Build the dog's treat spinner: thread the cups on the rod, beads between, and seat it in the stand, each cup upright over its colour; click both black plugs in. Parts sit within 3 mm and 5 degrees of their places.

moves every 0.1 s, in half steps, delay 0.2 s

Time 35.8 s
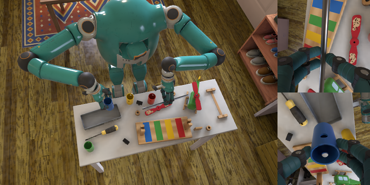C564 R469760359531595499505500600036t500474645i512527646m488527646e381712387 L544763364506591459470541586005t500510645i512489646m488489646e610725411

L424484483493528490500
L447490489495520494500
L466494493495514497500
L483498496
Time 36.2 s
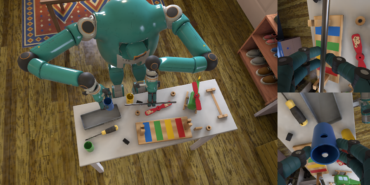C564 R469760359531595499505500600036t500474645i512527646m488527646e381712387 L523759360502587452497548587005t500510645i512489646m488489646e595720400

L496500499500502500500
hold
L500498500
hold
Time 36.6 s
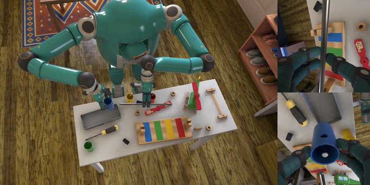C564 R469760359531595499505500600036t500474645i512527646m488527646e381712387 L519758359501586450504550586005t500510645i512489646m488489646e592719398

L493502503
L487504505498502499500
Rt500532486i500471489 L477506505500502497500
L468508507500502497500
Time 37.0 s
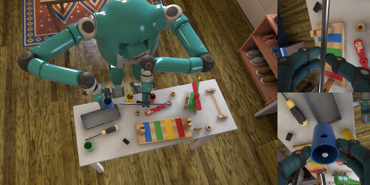C564 R469760359531595499505500600036t500474645i512527646m488527646e381712387 L518759359501586450504550586005t500510645i512489646m488489646e591719397

L463510508
L461508507501502498500
L463506503
L464504502
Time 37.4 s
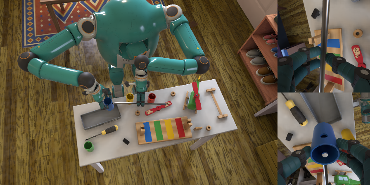C564 R469760359531595499505500600036t500474645i512527646m488527646e381712387 L511760361501586449506550586005t500510645i512489646m488489646e585719395

L464502502
L464500502e467488491
L466500500e470476491
L467500501e469478492
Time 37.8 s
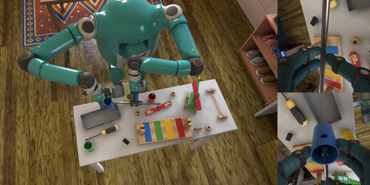C564 R469760359531595499505500600036t500474645i512527646m488527646e381712387 L503761361502587450507550586005t500510645i512489646m488489646e577719392

L469504502
L472500502
L480502500
L488500499
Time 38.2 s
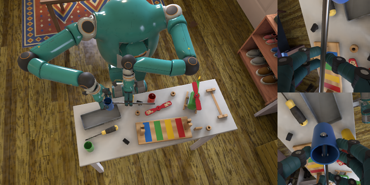C564 R469760359531595499505500600036t500474645i512527646m488527646e381712387 L496761362502587450507550587005t500510645i512489646m488489646e570716390

L494500501t500491496i500509496m500509496
hold
hold
hold
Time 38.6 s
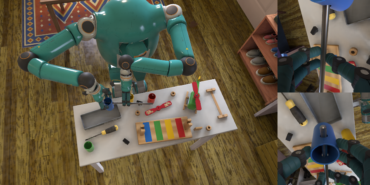C564 R469760359531595499505500600036t500474645i512527646m488527646e381712387 L493762362502587450507550587005t500510645i512489646m488489646e567716390

R497500500499500494500
R497500500499500487500 L503500500
R497500500499500484500
R497500500500500486500 L502502501t500493497i500506498m500506498
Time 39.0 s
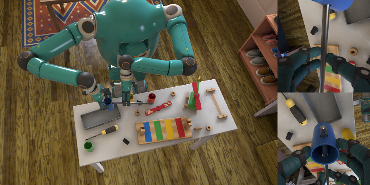C564 R468760359534594499505500600036t500474645i512527646m488527646e380712388 L494762362502587450507550587005t500511645i512489646m488489646e567716390

R497500500500500490500 Lt500497499i500502499m500502499
Lt500501500i500499500m500499500
Lt500502500i500498500m500498500
Lt500503500i500497500m500497500
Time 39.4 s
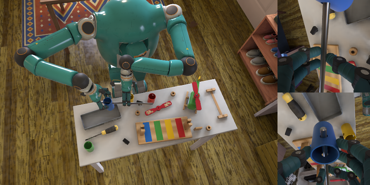C564 R468760359542591498505500600036t500474645i512527646m488527646e377711393 L494762362501587450507550586006t500511645i512488646m488488646e568716390

Lt500504500i500496500m500496500
Lt500507500i500494500m500494500
Lt500507500
hold
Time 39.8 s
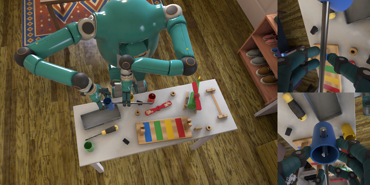C564 R468760359542591498505500600036t500474645i512527646m488527646e376711393 L494762362502587450507550586013t500515645i512485646m488485646e568716390

Li500498500
Lm500499500
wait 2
L503494502
L510486507
L525478510500498503500
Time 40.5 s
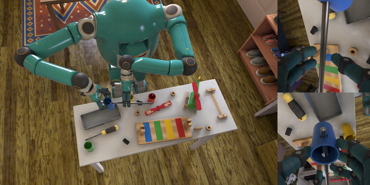C564 R468760359542591498505500600036t500474645i512527646m488527646e376711393 L494762362502587450507550587024t500521645i512480646m488481646e568716390

L540472509502494504500t500505500i500495500m500494500e540478509
L560466509504490505500t500511500i500489500m500489500e558474515
L577462509504488508500
L594466506505486511500
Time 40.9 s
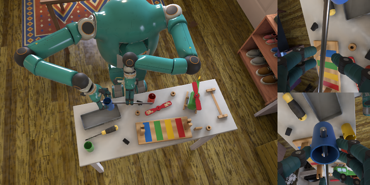C564 R468760359542591498505500600036t500474645i512527646m488527646e376711393 L499758363501587451504549587025t500522645i512480646m488480646e573713391

L603466500506484512500
L607470495507482510500
L606474490507482510500
L606482480507482510500
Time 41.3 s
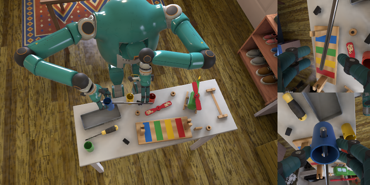C564 R468760359542591498505500600036t500474645i512527646m488527646e376711393 L518750364500589454492546588045t500532645i512470646m488470646e592710398

L606486472507482510500
L606492465507482510500
L605496460507480510500
L603498458506480509500
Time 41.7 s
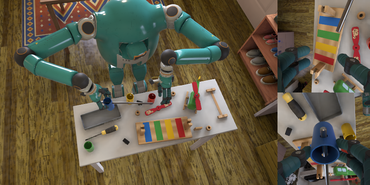C564 R468760359542591498505500600036t500474645i512527646m488527646e376711393 L541745360498591459476540589045t500532645i512470646m488470646e610709411

L603496458506482509500
L603496458506482509500
L603498458506482509500
L602502460506482509500
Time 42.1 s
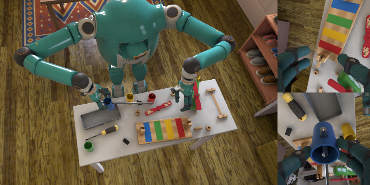C564 R468760359542591498505500600036t500474645i512527646m488527646e376711393 L564745351497593463461533586045t500532645i512470646m488470646e619710421

L598506462507482510500
L591520469507480507500
L581538477507480507500
L569558486508480506500
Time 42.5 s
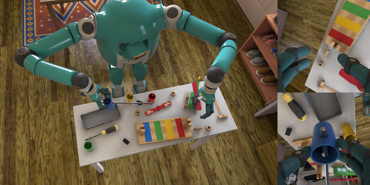C564 R468760359542591498505500600036t500474645i512527646m488527646e376711393 L586745342494594468447524581045t500532645i512470646m488470646e622711425

L560574496508480506500
L552590503507482505500
L547598507507482507500
L544602507507480507500
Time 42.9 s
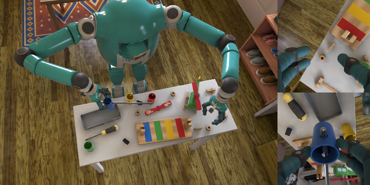C564 R468760359542591498505500600036t500474645i512527646m488527646e376711393 L602757339493596473434516574046t500532645i512470646m488470646e623715426

Rt500532487i500471488m500471488 L543602509508480506500
L541600507508482506500
L541596507505482506500
L537582507505484503500
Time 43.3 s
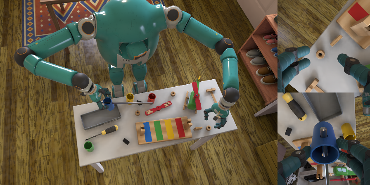C564 R468760359542591498505500600036t500474645i512527646m488527646e376711393 L612779340492597478424508564046t500532645i512470646m488470646e624724428

L528564505505488503500
L519544504503492502500
L510530503502494501500
L506516502
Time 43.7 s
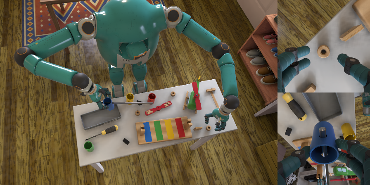C564 R468760359542591498505500600036t500473645i512526646m488526646e376711393 L620797341490598481416502555046t500532645i512470646m488470646e622732427

hold
L500500500500500500500
hold
hold
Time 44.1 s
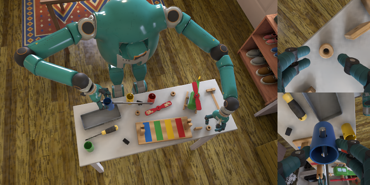C564 R468760359542591498505500600036t500473645i512526646m488526646e376711393 L621801342490598482415501553046t500532645i512470646m488470646e621734426

L496506499
Ri500473489m500473489 L492516501502500501500t500497500i500503500m500502500
L490528500i500502500
L494536498i500502500
L496532499t500496500i500504500m500504500
L497522500t500496500
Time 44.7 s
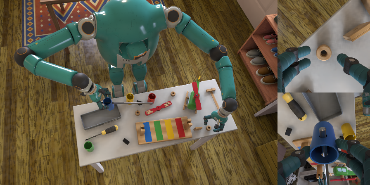C564 R468760359542591498505500600036t500473645i512526646m488526646e376711393 L620804342489598483415500553042t500530645i512471646m488471646e620735426

L500510500t500496500i500504500m500504500
Lt500496500i500504500m500504500
Lt500496500i500504500m500504500
Lt500496500i500504500m500504500
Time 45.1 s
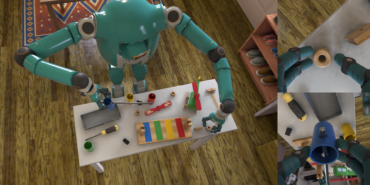C564 R468760359542591498505500600036t500473645i512526646m488526646e376711393 L619809342489598483415500553035t500526645i512475646m488474646e619738425

Lt500496500i500504500m500504500
Lt500496500i500504500m500504500
Lt500501500i500501500m500504500
Lt500499500m500499500
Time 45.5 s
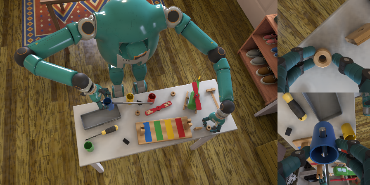C564 R468760359542591498505500600036t500473645i512526646m488526646e376711393 L619809342489598483415500553026t500522645i512479646m488479646e619738425

Lt500494498i500504499m500503499
Lt500488496i500507498m500506498
Lt500486495i500510497m500510497
Li500511497
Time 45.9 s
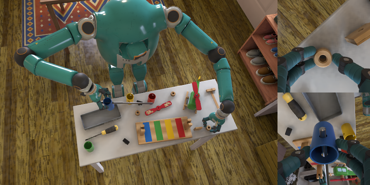C564 R468760359542591498505500600036t500473645i512526646m488526646e376711393 L619809342489598483415500553025t500521645i512479646m488480646e619738425

Lm500510497
hold
hold
L500492500499500502500
L500478500499498504500
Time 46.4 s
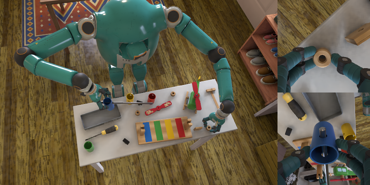C564 R468760359542591498505500600036t500473645i512526646m488526646e376711393 L619809342489598483415500553022t500519645i512480646m488481646e619738425

L503456500502494511500
Rt500534485i500473490 L500436500502488518500
L494420501503480530500
L487412505505474538500
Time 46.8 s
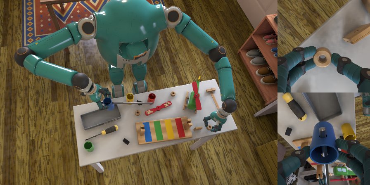C564 R468760359542591498505500600036t500473645i512526646m488526646e376711393 L619804342486597483414497551021t500519645i512480646m488481646e620736425

L467420508509470543500
L446436513512470545500
L424452517515472545500
L409462521518472547500
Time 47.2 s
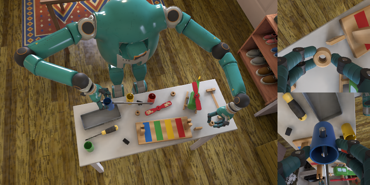C564 R468760359542591498505500600036t500473645i512526646m488526646e376711393 L615786343464592482410472534021t500519645i512480646m488481646e622730427

L400468522521474547500
L398470523522476548500
L398470523523478546500
L399470524526478546500
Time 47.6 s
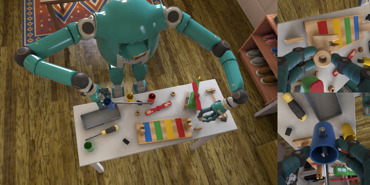C564 R468760359542591498505500600036t500473645i512526646m488526646e376711393 L596777347439577483421440510021t500519645i512480646m488481646e624733431

L398470523528482547500
L398472523528484547500
L399472521531488546500
L400472522532490545500
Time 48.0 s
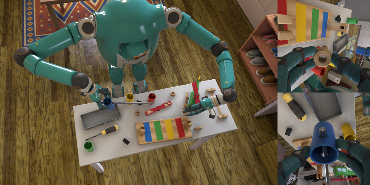C564 R468760359542591498505500600036t500473645i512526646m488526646e376711393 L573769353418556485446417484021t500519645i512480646m488481646e625739436

L407474520530492541500
L418478518526492536500
L441484514519494526500
L463490510513498517500i500511496
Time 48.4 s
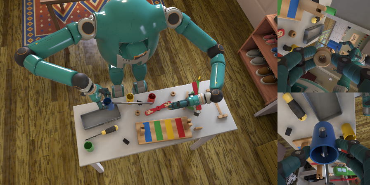C564 R468760359542591498505500600036t500473645i512526646m488526646e376711393 L552762357405530488477411460021t500519645i512480646m488481646e623748438

L482494504
L494500501
hold
L500500500500500500500
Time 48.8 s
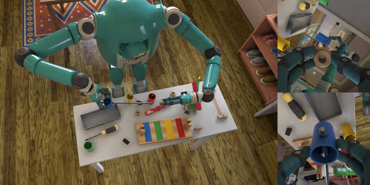C564 R468760359542591498505500600036t500473645i512526646m488526646e376711393 L542759360402518488491414450021t500519645i512481646m488481646e621752438

hold
L496498499
L487496501499500502500
L476494500500502503500
L468494500500502503500
L466494500499502502500
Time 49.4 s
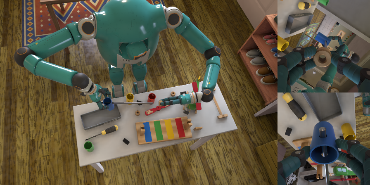C564 R468760359542591498505500600036t500473645i512526646m488526646e376711393 L541759360402517488491414451021t500519645i512481646m488481646e621752438

L467496501
L467498501500502500500
L463502500
L454504499
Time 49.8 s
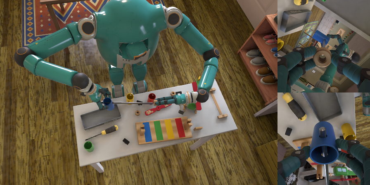C564 R468760359542591498505500600036t500473645i512526646m488526646e376711393 L534757360402516489491413451021t500519645i512481646m488481646e619753435

L447504499
L446504500
L447504502
L460502501
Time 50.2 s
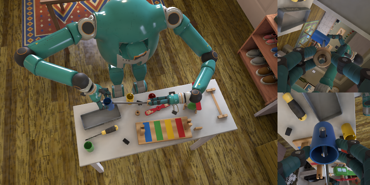C564 R468760359542591498505500600036t500473645i512526646m488526646e376711393 L524758360402516490491414451021t500519645i512481646m488481646e615755432

L474502501
L488500499
hold
L500500500
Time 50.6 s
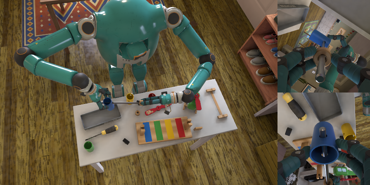C564 R468760359542591498505500600036t500473645i512526646m488526646e376711393 L515759360402516490491414451021t500519645i512481646m488481646e612756429

hold
Lt500491497i500508497m500507498
Lt500497499i500503499m500502499
Lt500501500i500499500m500499500
Lt500502500i500498500m500498500
Lt500503500i500497500m500497500
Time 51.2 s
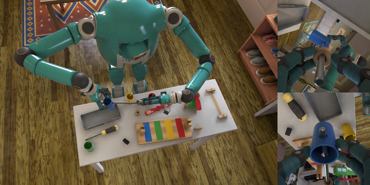C564 R468760359542591498505500600036t500473645i512526646m488526646e376711393 L515759360402516490491414451022t500519645i512480646m488481646e612756429

Lt500504500i500496500m500496500
Lt500507500i500493500m500493500
hold
Li500497500
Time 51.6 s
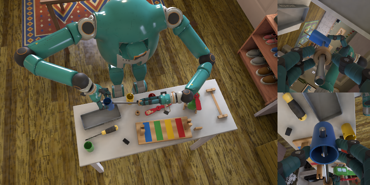C564 R468760359542591498505500600036t500473645i512526646m488526646e376711393 L515759360402516490491414451028t500523645i512477646m488478646e612756429

Lt500502500i500499500
hold
Lm500499500
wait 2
L517498500
L540496499
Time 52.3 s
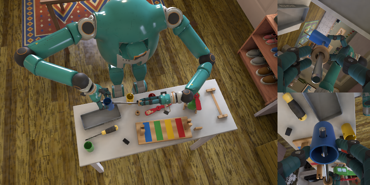C564 R468760359542591498505500600036t500473645i512526646m488526646e376711393 L515759360402516490491414451040t500529645i512472646m488472646e612756429

L569492500
L587484498
L584462499
L567438499
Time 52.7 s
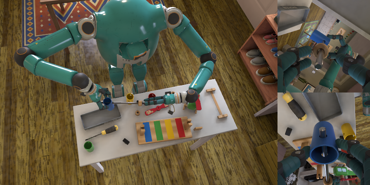C564 R468760359542591498505500600036t500473645i512526646m488526646e376711393 L523758360402516490491414451040t500529645i512472646m488472646e615755432

L547416499
R500500500 L533408499
L523424499
L514452500e511470498
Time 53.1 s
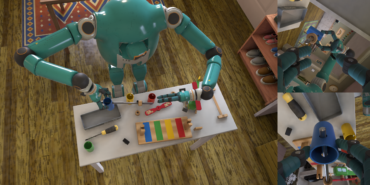C564 R468760359542591498505500600036t500473645i512526646m488526646e376711393 L538746360402516490491414451040t500529645i512472646m488472646e621747435

L507476500
hold
hold
hold
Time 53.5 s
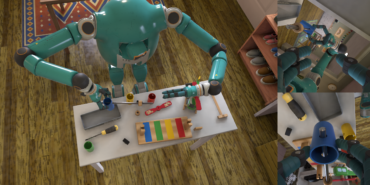C564 R468760359542591498505500600036t500473645i512526646m488526646e376711393 L542734360402516490491414450040t500529645i512472646m488472646e624741434

B500498500
B500495500
B500489500
B500484500
